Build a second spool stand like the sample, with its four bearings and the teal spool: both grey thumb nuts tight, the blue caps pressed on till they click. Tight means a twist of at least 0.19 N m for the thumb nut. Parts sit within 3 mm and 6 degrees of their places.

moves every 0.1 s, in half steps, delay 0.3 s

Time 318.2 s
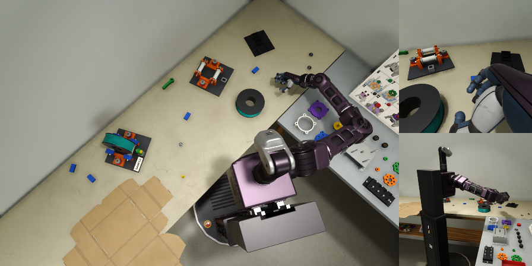C573 R592802404437574474464502593021t514516590i514563591m506536563r492534555l482533550e650755333

R523502513501524469500
R523504513501524469500
R524504514504526469500
R524504514504526469500
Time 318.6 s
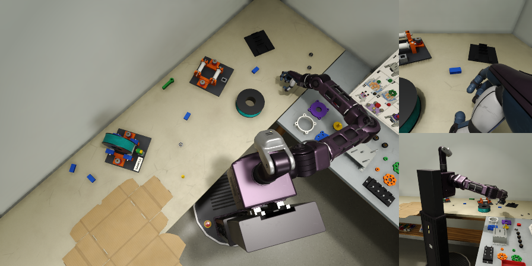C573 R598803407450586486482506598021t514516590i514563591m506536563r492534555l482533550e653749332

R523502513501524469500
R523504513501524469500
R524504514503526471500
R525504517504528472500
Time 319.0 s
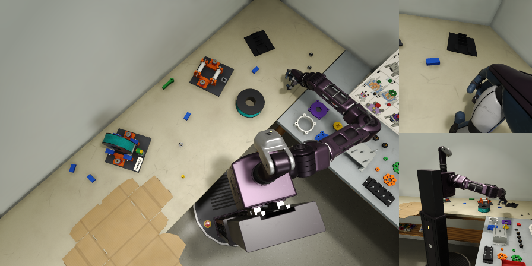C573 R603804410468595494501507600021t514516590i514563591m506536563r492534555l482533550e652748333

R529506517504530476500
R534508518507532486500
R538508518509534497500
R541508518511534505500
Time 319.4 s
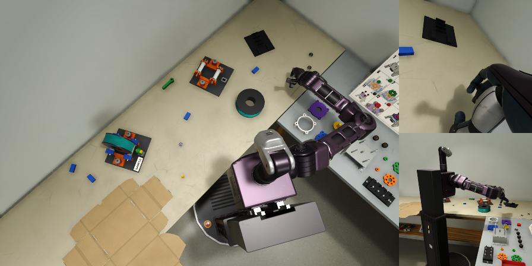C573 R610805413488599499521503598021t514516590i514563591m506536563r492534555l482533550e650751336

R541508518512534510500
R541508518513532513500
R539508516514532514500
R539506516514532514500
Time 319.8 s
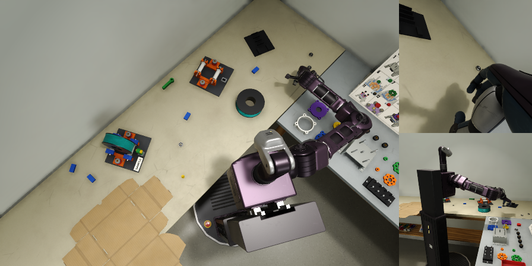C573 R616807417493600506541497591021t514516590i514563591m506536563r492534555l482533550e648754337

R539508516514532514500e501502498
R540508519514534514500e499500502
R538508518514532514500e497506501
R537508517514532514500
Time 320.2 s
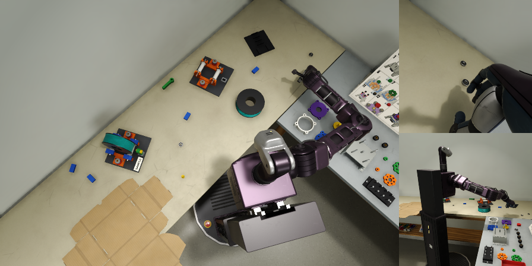C573 R626809422485597519564495577021t514516590i514563591m506536563r492534555l482533550e649755336

R536508514514532514500
R533506515513528513500
R529506514511524512500
R524506511509520508500
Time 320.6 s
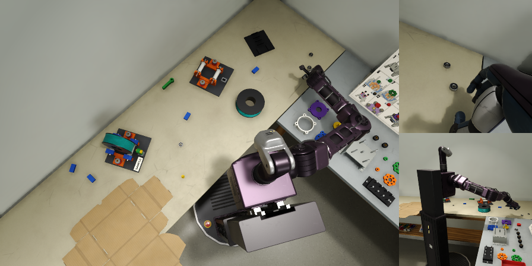C573 R634811426481593533580496559021t514516590i514563591m506536563r492534555l482533550e648756336

R519504508508516506500
R509502504505510503500
R503500499
hold
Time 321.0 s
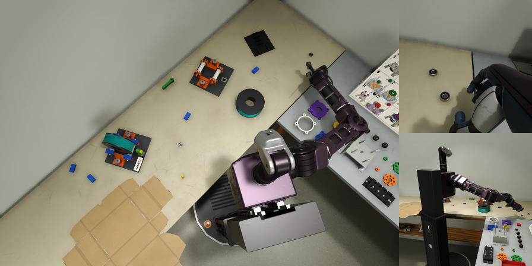C573 R641812430480588544590499543021t514516590i514563591m506536563r492534555l482533550e647759337

hold
R498508521
R501520542
R499530552498500499500
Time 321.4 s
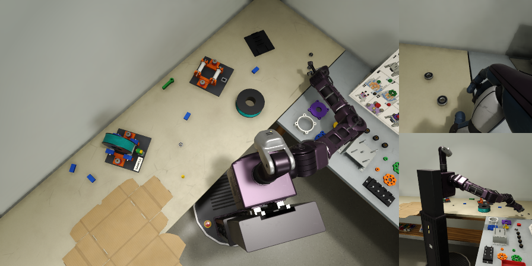C573 R643813431480586546592500539021t514516590i514563591m506536563r492534555l482533550e647759337

R499532552
R498536539
R499538523
R501536510
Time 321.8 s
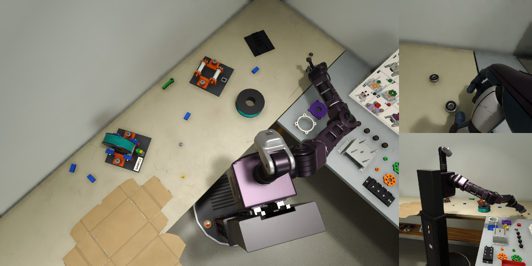C573 R643817439480587546592500539021t514516590i514563591m506536563r492534555l482533550e641764342

R499530502
R499518497
hold
hold
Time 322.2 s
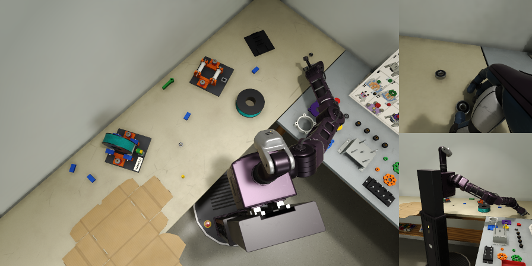C573 R643824444480587546592500539021t514516590i514563591m506536563r492534555l482533550e632768348

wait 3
R498502499
R498504499
R498506499
R498506499
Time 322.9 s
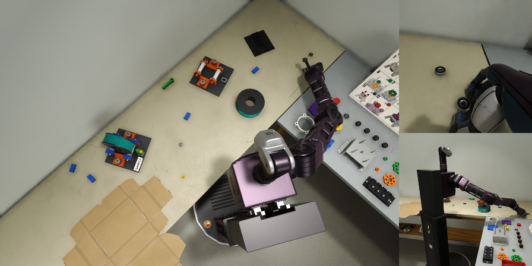C573 R643827444481587546592500539021t514516590i514563591m506536563r492534555l482533550e631770349

R498506499
R497506498
R498498499
hold
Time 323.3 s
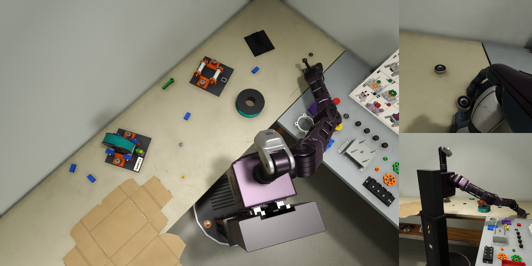C573 R643828444481587546592500539021t514516590i514563591m506536563r492534555l482533550e630770349

R498498499
hold
hold
hold
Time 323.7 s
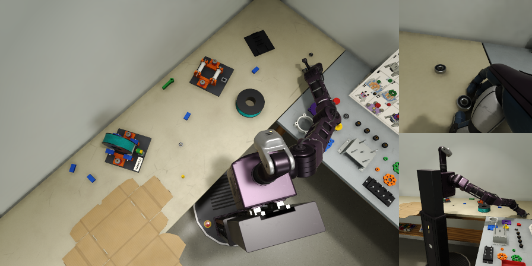C573 R643828444481587546592500539020t514516590i514562591m506536563r492534555l482533550e629770349

Rt500502500i500498500
Rt500504500i500495500
Rt500504500
Rt500504500i500495500
Ri500495500
Ri500495500
Rt500497500i501495500
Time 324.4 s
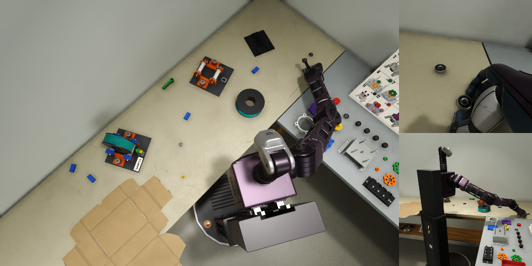C573 R643828444481587546592500539017t514519590i514560591m506536563r492534555l482533550e629770349

R499500497
Rt500502499i500498498m500500499l500500499
Rt501508498i501495497m500500497r500500498l501500498
R497502498t500508498
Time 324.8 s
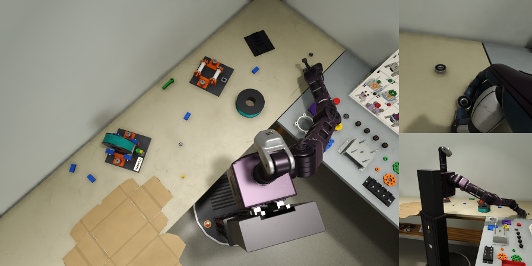C573 R643828444481587546592500539011t514521590i515554592m506536563r492534555l482533550e629770349

Rt500505499i501496499m500500497r500500497l501500498
Rt500503499m500500497l501500498
Rt500504499i501494498r500500498
Ri501492497m500500497r500500498l500500498
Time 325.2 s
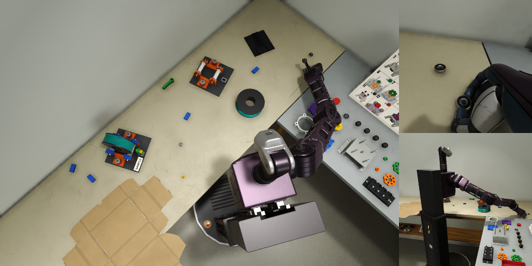C573 R643828444481587546592500539010t515522590i515552591m506536561r492534554l482533549e629770349

Rt500506498i501491496r500500498l500500498
Rt500507497m500500497r500500498
Rt500508497i502489495r500500498l500500498
Rm500500498r500500498
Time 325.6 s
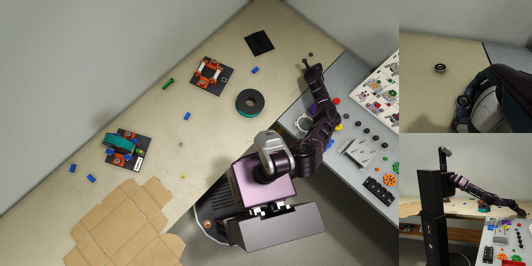C573 R643828444481587546592500539009t515523590i515553592m506536557r492534551l483533546e629770349

Rm500501498l500501498
Rr500501499
hold
hold
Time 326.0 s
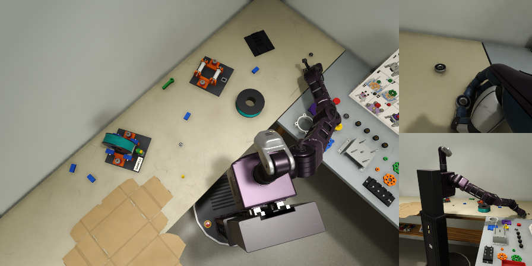C573 R643828444481587546592500539009t515523590i515553592m506536554r492533549l482533544e629770349

R498468499r499501499l500501499
R494438498498498499500
R467436495496486495500t500507496i501491495
R433456492492474490500t500508496i501490495r500501499
R416476490490466486500
